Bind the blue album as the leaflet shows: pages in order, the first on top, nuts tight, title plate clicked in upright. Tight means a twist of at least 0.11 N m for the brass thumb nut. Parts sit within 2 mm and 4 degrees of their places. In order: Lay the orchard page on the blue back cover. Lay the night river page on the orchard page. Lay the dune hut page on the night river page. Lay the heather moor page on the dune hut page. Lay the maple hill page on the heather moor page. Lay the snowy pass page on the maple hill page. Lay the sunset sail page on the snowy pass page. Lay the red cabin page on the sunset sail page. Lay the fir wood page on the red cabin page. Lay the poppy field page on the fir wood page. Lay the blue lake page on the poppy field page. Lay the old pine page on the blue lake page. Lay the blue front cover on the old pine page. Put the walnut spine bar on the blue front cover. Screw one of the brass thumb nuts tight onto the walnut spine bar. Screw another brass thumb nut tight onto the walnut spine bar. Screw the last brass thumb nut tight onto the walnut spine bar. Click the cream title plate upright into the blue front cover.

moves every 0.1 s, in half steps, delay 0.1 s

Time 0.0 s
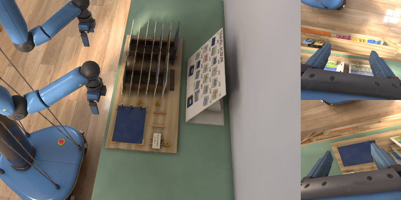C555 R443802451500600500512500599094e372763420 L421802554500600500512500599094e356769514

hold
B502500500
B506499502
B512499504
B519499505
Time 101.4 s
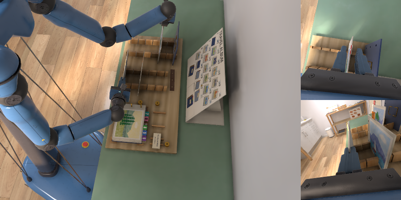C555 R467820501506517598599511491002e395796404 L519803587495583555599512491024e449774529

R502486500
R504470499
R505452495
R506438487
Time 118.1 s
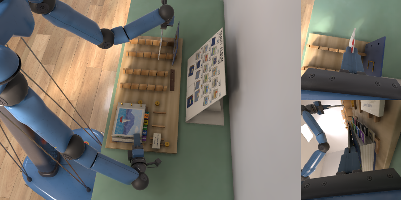C555 R485834430490509599500600491002e425788391 L518806587499584555599507491002e446776528

R500498500 L486418501498500469500
L484420501496500467500
R498500498 L483424503496498465500
R499500492 L484430499496498465500
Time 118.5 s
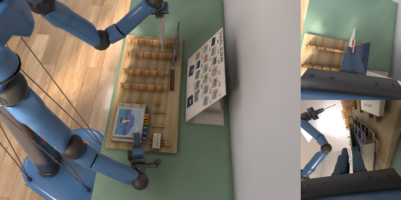C555 R485834430491509599500600491014e425788391 L515788587519583553598483491002e441780529

R498498479 L485440483496502467500
R496498467 L488452463497504471500
R497498461 L490468433498506479500
R496490465498500500510 L494484401498510487500
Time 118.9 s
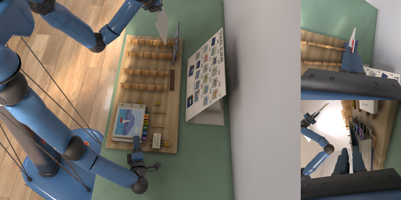C555 R485834424491509599500600491014e425788389 L512776581540577550591459490002e435783528

R499472482498500491500 L496498377498512491500
R502452502497500481500 L497504363497512493500
R504430523494502468500 L496506355499514494500
R505416538490502453500 L495508353499516494500
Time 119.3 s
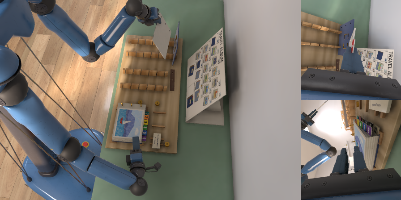C555 R485826422492513599510599488024e421790389 L511775553549574545587453483002e429788517

R507412550489500439500 L495508359497516493500
R510412557489500429500 L496506367497514495500
R513422563486502422500 L499506384497512495500
R514434568485502416500 L501506409499510496500
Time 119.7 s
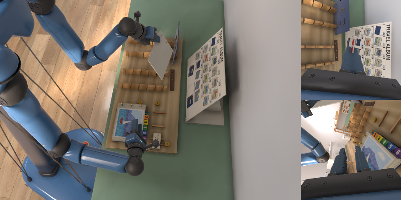C555 R487809432500523597549585480024e410794396 L510776526557572540582449475002e422791507

R516438570486502410500 L501504441498506498500
R515438572484502410500 L500502469
R516438570484502412500 L500500488
R514440566485502414500
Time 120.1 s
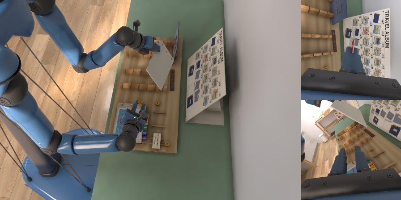C555 R490795447519528594590534471024e401795400 L510777511560571536580447472002e420792503

R513444561486502420500
R512450555487502426500
R510456547489502439500
R507464538491502452500
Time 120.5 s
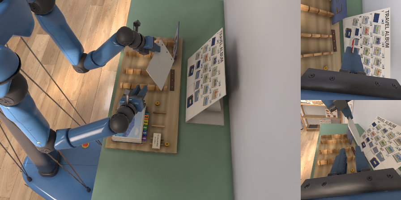C555 R493782462537520590590467470024e396796401 L510777511560572536580447472002e420792502

R505476525494502466500
R503486515498500479500
R501494506
hold
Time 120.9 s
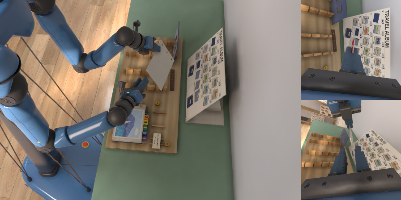C555 R494777467542515589580447471024e395796402 L510777511560572536580447472002e420792502

hold
R504502511
R510502522
R516504533
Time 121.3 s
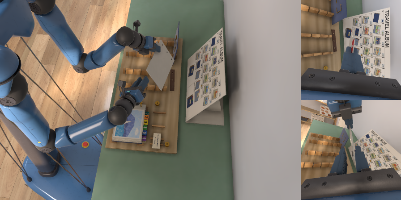C555 R495777469542515590580447471024e396796402 L510777511560572536580447472002e420792502

R521506542
R523506543
R521506539
R513502527
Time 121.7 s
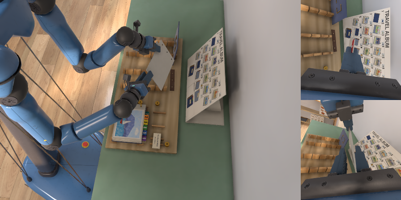C555 R500779478542515590580447471024e401795404 L510777511560572536580447472002e420792502

R506502513500500500476
R501500504
hold
hold
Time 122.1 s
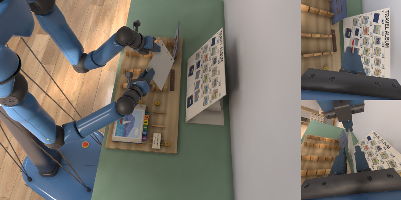C555 R501779481542515590580447471023e404795405 L510777511560572536580447472002e420792502

R500500500
hold
L500498500500500500522
hold
hold
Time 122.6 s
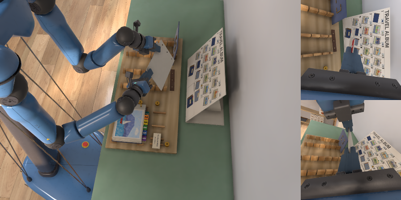C555 R501779481542515590580447471002e404795405 L510777511560571536580447472002e420792503

hold
hold
hold
L498500502
